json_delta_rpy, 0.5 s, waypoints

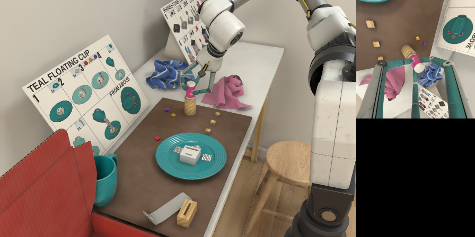R 500 -245 114, 45 -22 -87, 78 -38 50, 27, tips 0 -16 199, 18 10 200, -20 11 199. Base. Camera 106 698 689, 35 -74 -57, -90 -43 0

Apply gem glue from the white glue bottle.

{"arm": {"position": {"x": -8.8, "y": 12.1, "z": 73.9}, "rotation": {"roll": 2.6, "pitch": 5.2, "yaw": 0.1}, "grip": 0.07, "thumb": {"thumb_x": 0.0, "thumb_y": 5.0, "thumb_z": -1.0}, "index": {"index_x": -10.8, "index_y": -4.4, "index_z": -3.0}, "middle": {"middle_x": 10.1, "middle_y": -4.1, "middle_z": -3.0}}, "base": {"forward": 0.0, "left": -0.1, "turn_left": 0.0}}
